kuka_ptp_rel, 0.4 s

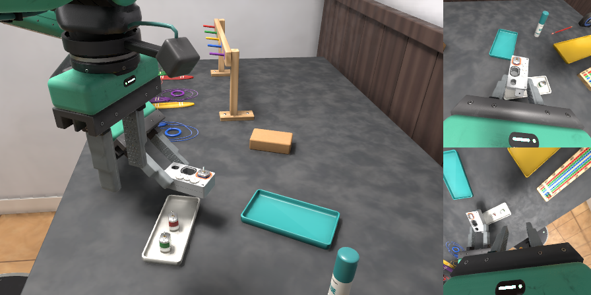R joints 119 56 -115 120 -78 81 93, 493 -271 195, 1 0 -100, -55 -83 0, 40. L joints 68 15 -88 111 -157 71 67, 551 -129 85, 63 -43 -64, -57 -82 0, 41. Torso joints 590. Camera 539 -632 432, 16 84 -52, 98 -18 1

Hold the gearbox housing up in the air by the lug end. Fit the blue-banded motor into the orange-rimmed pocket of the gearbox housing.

R: PTP_REL {A1 0.29, A2 1.49, A3 -0.01, A4 -0.06, A5 -0.14, A6 0.72, A7 -1.35}
L: PTP_REL {A1 3.20, A2 -3.78, A3 0.88, A4 -15.98, A5 6.68, A6 -10.49, A7 -7.45}
L: GRIP(31.5)
